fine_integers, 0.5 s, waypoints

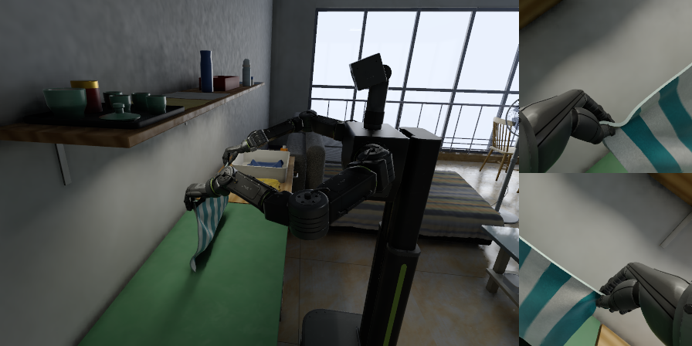R 647 -220 1048, 35 17 -92, 93 8 37, 0, tips 13 35 105, 19 45 106, 4 41 105, -11 38 102, -24 40 92. L 645 219 1047, 35 -17 -92, -93 7 -37, 0, tips 12 -32 104, 18 -42 105, 3 -39 106, -11 -38 102, -24 -40 92. Base. Camera 288 1062 1500, 14 -93 -35, -99 -16 2
64740,-21995,104810,19550,21929,5452,0,1286,3462,10544,1862,4483,10632,443,4142,10490,-1056,3809,10220,-2364,4003,9210,64514,21882,104712,-19638,21849,-5499,0,1245,-3235,10426,1818,-4164,10531,287,-3938,10557,-1057,-3781,10217,-2355,-4003,9172,0,0,0

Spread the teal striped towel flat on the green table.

58285,-21956,99057,19262,21672,5589,0,2006,8028,7289,1464,1574,8998,412,2997,9810,-1056,3804,10221,-2358,4001,9210,58044,21831,98949,-19323,21597,-5612,0,2036,-7430,7417,1427,-1703,9046,531,-2585,9686,-1055,-3854,10213,-2330,-4027,9170,1,-8,0
